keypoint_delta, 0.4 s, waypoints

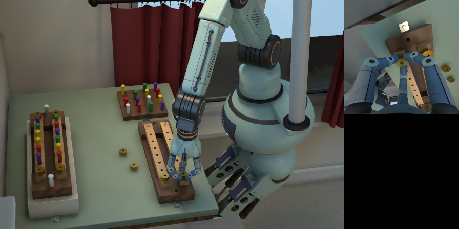R 93 1088 1194, 0 100 0, -80 0 60, 17, tips 0 -16 144, 16 3 144, -12 13 145. Base. Camera 1155, 3 59 81, 100 -5 0

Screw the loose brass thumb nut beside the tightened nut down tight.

R500499500489500510511500491t501519489i465504480m518468479 B500500500
